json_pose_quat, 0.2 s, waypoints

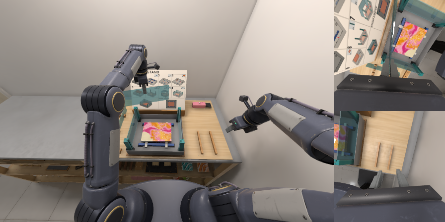R 366 -330 261, 25 7 -97, 26 -97 0, 40. L 606 135 313, 0 0 -100, -97 -24 0, 3. Base. Head 0 47. Camera 53 -1 731, 68 0 -73, 0 -100 0
{"right": {"position": [0.366, -0.330, 0.261], "rotation": [0.016, -0.983, -0.128, -0.130], "gripper": 0.040}, "left": {"position": [0.606, 0.135, 0.313], "rotation": [0.000, -0.787, 0.617, 0.003], "gripper": 0.003}, "base": [0.000, 0.000, 0.000], "head": [-0.001, 0.820]}

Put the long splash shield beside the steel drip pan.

{"right": {"position": [0.366, -0.329, 0.261]}, "left": {"position": [0.609, 0.094, 0.291], "rotation": [0.001, -0.737, 0.676, -0.002], "gripper": 0.000}, "base": [-0.001, 0.000, 0.000]}
